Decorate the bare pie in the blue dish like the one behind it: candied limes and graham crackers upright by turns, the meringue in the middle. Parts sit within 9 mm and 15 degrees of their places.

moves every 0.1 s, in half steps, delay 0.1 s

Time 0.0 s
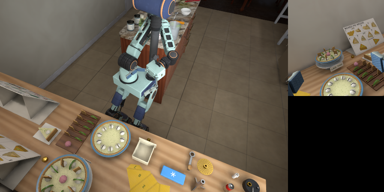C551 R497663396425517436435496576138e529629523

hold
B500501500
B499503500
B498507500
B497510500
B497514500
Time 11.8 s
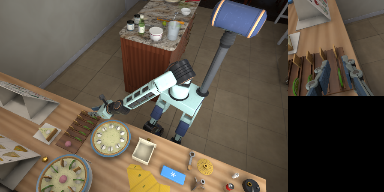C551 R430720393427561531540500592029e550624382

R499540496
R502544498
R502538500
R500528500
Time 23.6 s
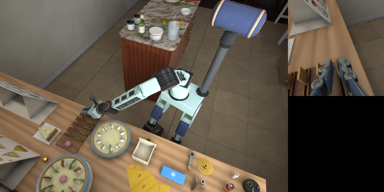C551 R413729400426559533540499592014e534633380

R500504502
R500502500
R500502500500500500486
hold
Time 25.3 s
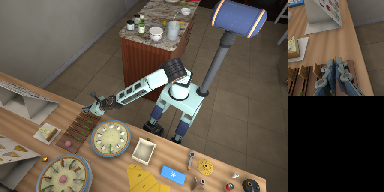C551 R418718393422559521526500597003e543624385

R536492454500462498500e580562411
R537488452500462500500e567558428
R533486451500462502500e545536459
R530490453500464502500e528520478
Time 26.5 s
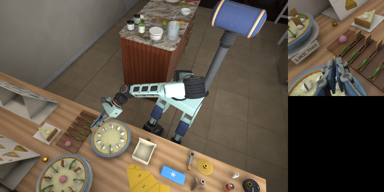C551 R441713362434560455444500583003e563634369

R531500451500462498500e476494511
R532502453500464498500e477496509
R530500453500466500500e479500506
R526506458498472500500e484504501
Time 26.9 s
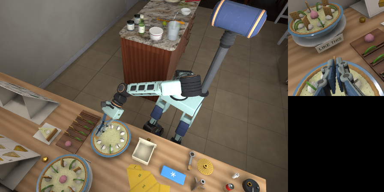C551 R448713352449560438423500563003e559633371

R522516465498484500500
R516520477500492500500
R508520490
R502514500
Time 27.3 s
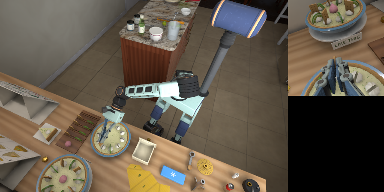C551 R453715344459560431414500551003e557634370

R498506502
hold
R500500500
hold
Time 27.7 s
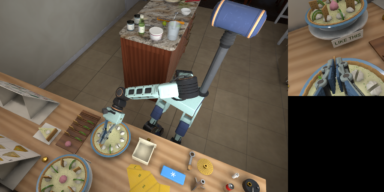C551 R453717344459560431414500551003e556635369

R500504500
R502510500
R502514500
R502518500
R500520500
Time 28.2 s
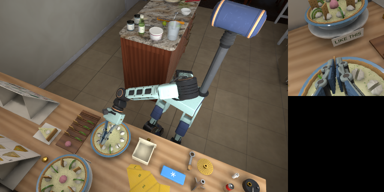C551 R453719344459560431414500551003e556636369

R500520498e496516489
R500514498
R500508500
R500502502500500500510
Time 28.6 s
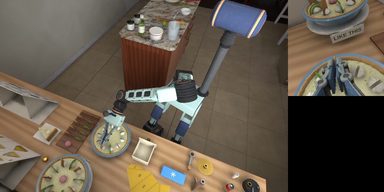C551 R453723344459560431414500551003e555638367

R500500500500500500508
hold
hold
R500496500
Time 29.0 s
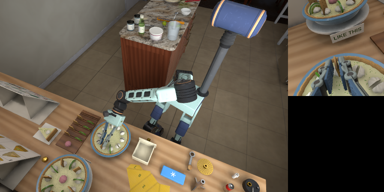C551 R453723344459560431414500551014e555638367

R500486500
R498474502500504500500
R497464507500510500500
R496466511500516500514e536480507
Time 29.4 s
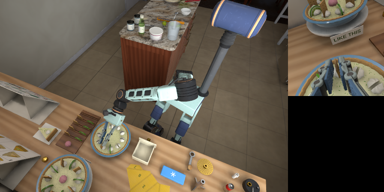C551 R453720344458560432415500552014e556636368

R489472518500524500500e541486502
R485482525500530500500e541490500
R481488530500534500500e538496499
R480496532502536500500e536500495
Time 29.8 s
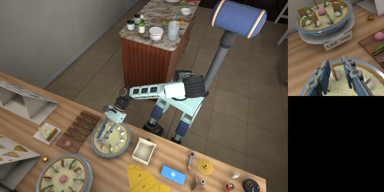C551 R451714348447560440425500566028e564633370

R480500532502536500500e531504492
R480502532500536500500e529508490
R480506532500536500500
R480506532500536500500
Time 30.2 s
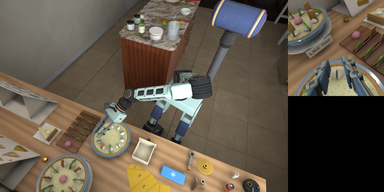C551 R447714355433560456445500584028e571633368

R479508531500536500500
R479510531502536500500
R479510531502534500500
R480510532500534500500
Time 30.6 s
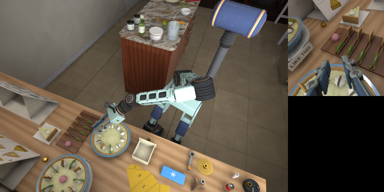C551 R442715362424560477470500596028e573634368

R478512533500536500500
R478514531500536500500
R477512529500534500500
R477510529500536500500
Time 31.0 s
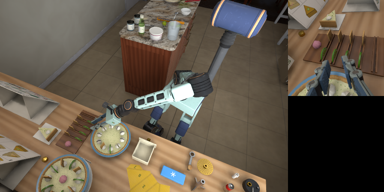C551 R437718369420560497497500600028e568630371

R476508531500536500500
R478510531500534500500
R481512528502530500500
R482512524502526500500
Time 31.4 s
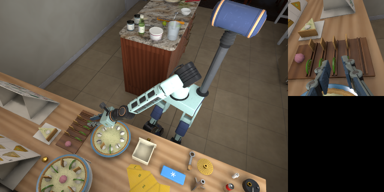C551 R432720376422560519524500597028e555625379

R482512524500520500500
R486510521500514498500
R489506516500508498500
R492504512
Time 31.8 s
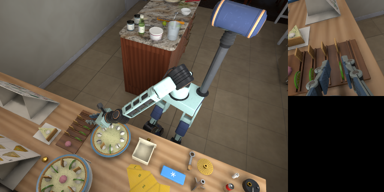C551 R428723381427560531539500592028e548628379

hold
hold
hold
R496510501500500502494
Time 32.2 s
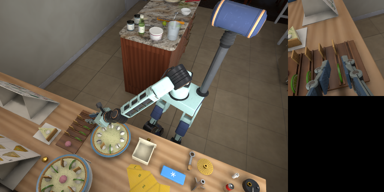C551 R427723382427561532540500592028e546628379

R493520503500500502486
R492530502
R494534503
R498530500502500500500
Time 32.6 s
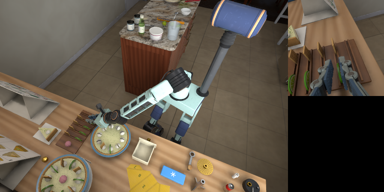C551 R426727383427560532540500592014e545632376

R500522500
R500512500
R500506500
hold
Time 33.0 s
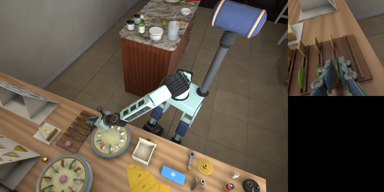C551 R426732383427560533540499592014e544635373

hold
R500500500500500500486
hold
hold
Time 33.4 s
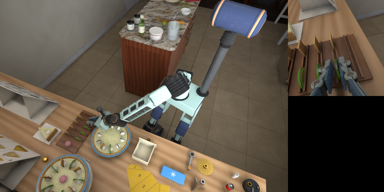C551 R426732383427560533540499592012e544635373

hold
hold
hold
R500498500
R500490500
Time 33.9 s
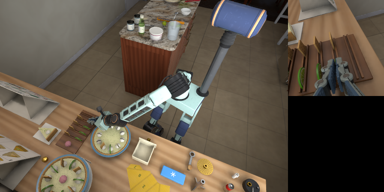C551 R426732383427560533540499592003e544636373

R500478500
R501464496
R506454491498496500500
R514458479500486500500
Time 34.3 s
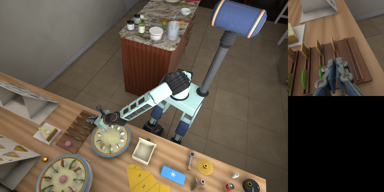C551 R426728382427560533540499592003e545632376

R522470467500476500500
R526480458500468500500
R530484457500466500500
R530486455500464500500
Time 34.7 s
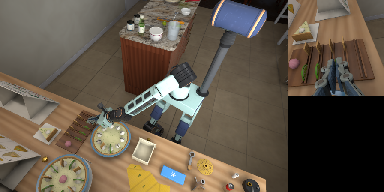C551 R430721376422560520524499597003e552625379

R530488455500464500500
R530492457500466500500
R532490455500466500500
R529488451500466500500
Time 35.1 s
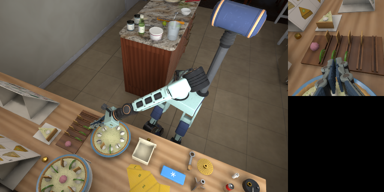C551 R437718366420560498497499600003e567629372

R528488454498464500500
R524492457498466500500
R523496461500472500500
R518506468500480500500
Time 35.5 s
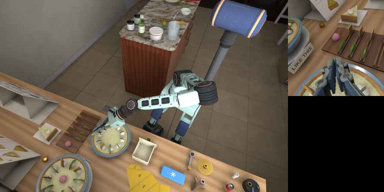C551 R444716356424560477471500596003e577639364

R515516475498488500500
R508520486500494500500
R501518496e500522488
R500512500
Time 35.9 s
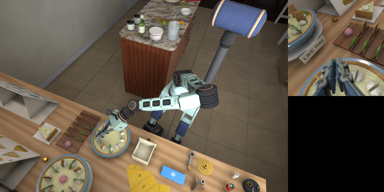C551 R447718351426560469461500592003e578642362

hold
hold
hold
R500506498
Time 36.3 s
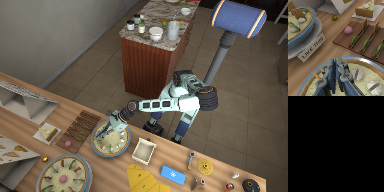C551 R447720351427560469461500592003e579644361

R502512498
R502516498
R500520500
R500520500
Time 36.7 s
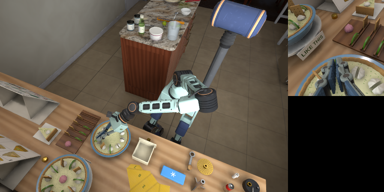C551 R447723350427560469461499592003e579645360

R500516500
R500510500
R500504500500500500510
R500502500500500500508
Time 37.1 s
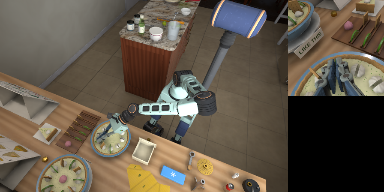C551 R447726350427560469461500592003e578649359

hold
hold
R500498500
R500490500
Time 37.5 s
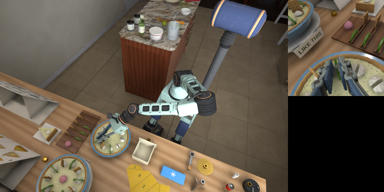C551 R447726350427560469461500592014e578649358

R498480502
R488476512500504500500
R478478525500510500500
R468484535500520500500
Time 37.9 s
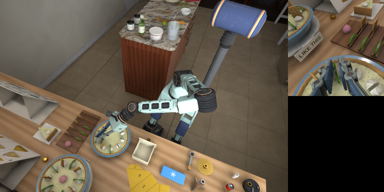C551 R445722352426560471463500593014e577645360

R463490542500526500500e481488506
R458496547500530500500e473488507
R457500549500532500500e460476516
R455502552500532500500e447460531
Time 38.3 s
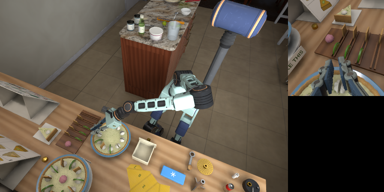C551 R437720362421560486482500598014e572642362

R455504552502532500500
R453504550500534500500
R450496546498532502500e401438587
R450494548500532502500
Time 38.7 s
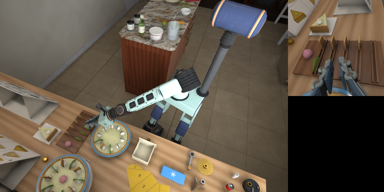C551 R426720373420560506508500600014e556629375

R458506547500532500500
R458508547500530500500
R463510542500526500500
R468508535500520500500
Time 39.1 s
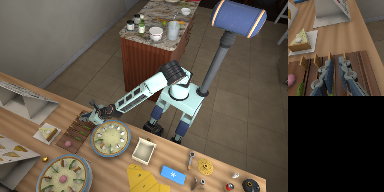C551 R417721383424560525531500595014e540627383

R471508530500514500514
R480506522500508500500
R488504512500504500500
R495502505
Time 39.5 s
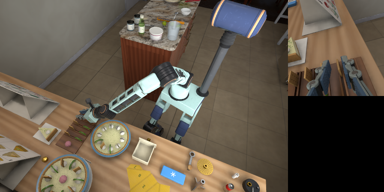C551 R411723389427560532540500592028e533631385

hold
hold
hold
R496508501500500500494
R491516504500500500486
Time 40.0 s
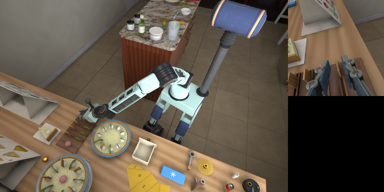C551 R411723389427560532540500592028e532631385

R491524504502500500500
R496524503
R500522500
R500516500
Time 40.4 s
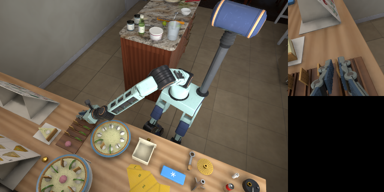C551 R409727390427559533540499592014e530634383

R500512500
hold
hold
hold
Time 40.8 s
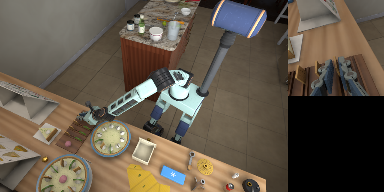C551 R409730390427559533540499592014e530636381

R500500500500500500486
hold
hold
hold
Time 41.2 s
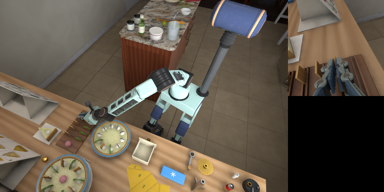C551 R409730390427559533540499592004e530636381

hold
hold
R500494500
R500484500
R504470497
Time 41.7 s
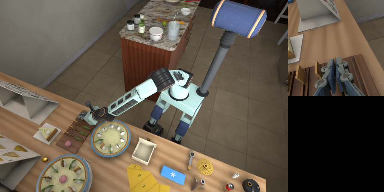C551 R409730390427559533540499592003e530636382

R507456495
R523454481500498500500
R546462463500494500500
R567470446500490500500
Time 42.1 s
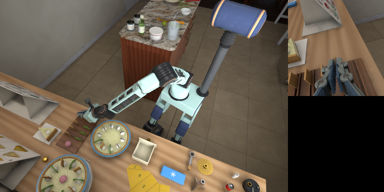C551 R412721388426560532539499592003e533630385

R580474438500488500500e569466497
R581478435500488500500
R581482433500488500500
R577486436500488498500
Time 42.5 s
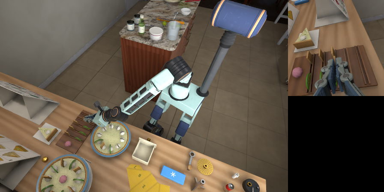C551 R428715375423559525531500595003e547622385

R572490441500490498500
R558498452500494500500
R542510465500496500500
R524518479
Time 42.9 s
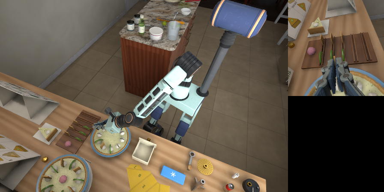C551 R444713362422560519524500597003e557618387

R509520492
R502516500
hold
R500502500
